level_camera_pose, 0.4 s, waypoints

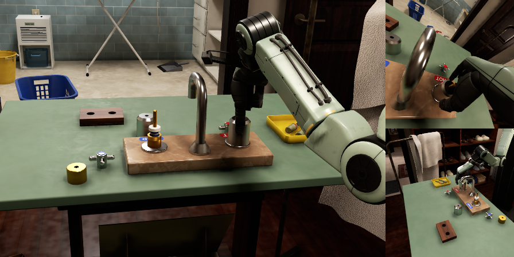R 131 386 983, 0 100 -1, 14 1 99, 43, tips 19 13 149, 19 99 150, 8 52 86, -13 49 74. Base. Camera 1278, 2 39 92, 100 -4 0
R533597496500600499514501599043t500500500i500500500m500500500r500500500 B500500500

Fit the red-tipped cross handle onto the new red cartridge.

R533585496500600499514501599036t501506500i500495500m500500504r500499505
